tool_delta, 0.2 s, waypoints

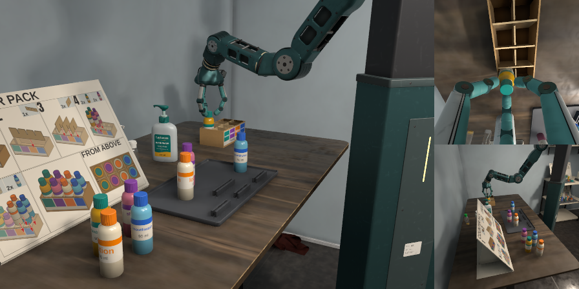R -25 281 1413, 0 100 -1, 47 -1 -88, 33, tips 0 -24 153, 21 12 152, -22 12 152. Base. Camera 398, 0 27 96, 100 -1 0

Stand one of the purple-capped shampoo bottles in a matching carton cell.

R496505481500500500503t500497500i502501500m498501500 B500500500
